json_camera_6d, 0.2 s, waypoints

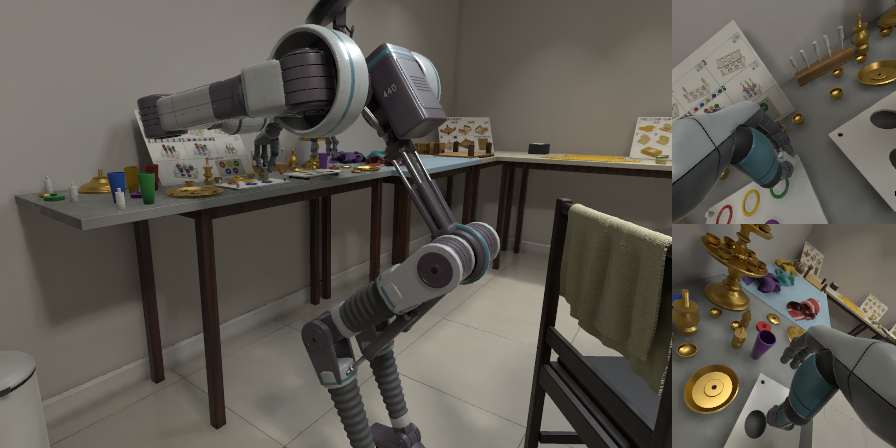R -57 -311 1829, 1 97 25, 63 -20 75, 82, tips 21 7 153, 34 108 155, 9 110 155. L -267 -220 1619, -3 96 27, 75 20 -64, 9, tips 22 -42 152, 34 -72 154, 9 -72 154. Base. Camera 1047, 0 -97 -24
{"right": {"position": [-0.057, -0.311, 1.829], "rotation": [-0.780, -0.152, 0.607, 0.626, -0.201, 0.754], "gripper": 0.082, "thumb": [0.021, 0.007, 0.153], "index": [0.034, 0.108, 0.155], "middle": [0.009, 0.110, 0.155]}, "left": {"position": [-0.267, -0.220, 1.619], "rotation": [0.666, -0.179, 0.724, 0.746, 0.200, -0.636], "gripper": 0.009, "thumb": [0.022, -0.042, 0.152], "index": [0.034, -0.072, 0.154], "middle": [0.009, -0.072, 0.154]}, "base": [0.000, 0.000, 0.000]}

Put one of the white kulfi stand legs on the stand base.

{"right": {"position": [-0.057, -0.311, 1.829], "rotation": [-0.783, -0.151, 0.603, 0.622, -0.203, 0.756], "gripper": 0.082, "thumb": [0.021, 0.007, 0.153], "index": [0.034, 0.109, 0.155], "middle": [0.009, 0.110, 0.154]}, "left": {"position": [-0.267, -0.220, 1.619], "rotation": [0.669, -0.168, 0.724, 0.742, 0.196, -0.641], "gripper": 0.012, "thumb": [0.022, -0.041, 0.152], "index": [0.034, -0.073, 0.154], "middle": [0.009, -0.073, 0.154]}, "base": [0.000, 0.000, 0.000]}
